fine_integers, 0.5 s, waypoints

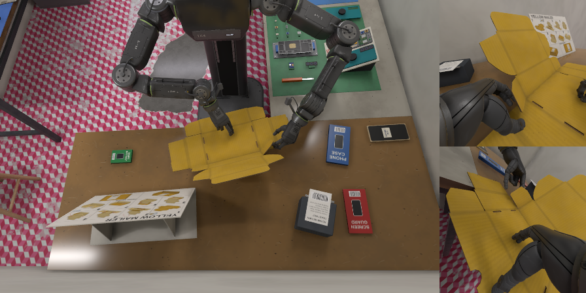R 435 27 15, -1 -1 -100, 76 65 -1, 81, tips 12 -11 103, 20 88 105, 5 90 105, -9 34 55, -18 33 50. L 511 235 41, -5 -60 -80, -99 16 -5, 34, tips 13 -16 104, 20 -63 106, 5 -62 105, -8 -34 56, -18 -33 50. Base. Camera 966 147 1089, -37 -12 -92, -5 99 -11
43530,2662,1549,-13063,-28518,193,8060,1231,-1064,10318,2002,8799,10470,525,8953,10548,-854,3368,5529,-1814,3258,5017,51111,23514,4143,16805,-20058,6220,3351,1253,-1638,10403,1959,-6306,10571,478,-6191,10499,-817,-3401,5562,-1807,-3296,5026,0,0,0

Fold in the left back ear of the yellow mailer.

43629,2549,885,-13049,-28349,556,8003,1237,-1061,10321,2010,8949,10464,425,9453,10448,-860,3373,5527,-1790,3251,5018,50956,17802,4687,16236,-24151,6720,3254,1259,-1583,10393,1960,-6093,10469,475,-6196,10495,-819,-3428,5486,-1794,-3296,5030,-5,-15,0
